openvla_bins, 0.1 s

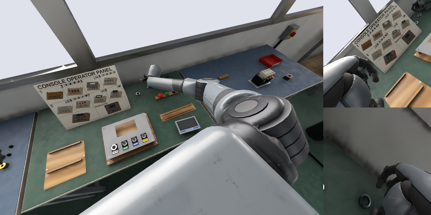R -95 -188 916, 0 52 85, -38 -79 48, 24, tips 18 19 107, 26 74 109, 6 44 75, -13 40 66. L -531 205 373, 0 54 84, 14 83 -53, 19, tips 18 -21 108, 26 -70 109, 6 -44 75, -13 -40 67. Base. Head -33 57. Camera 715, 0 -54 -84

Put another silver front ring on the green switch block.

126 131 134 128 128 128 62 128 128 128 128 128 128 128 128 128 128 128 128 128 128 128 128 128 128 52 128 128 128 128 128 128 128 128 128 128 128 128 128 128 128 128 128
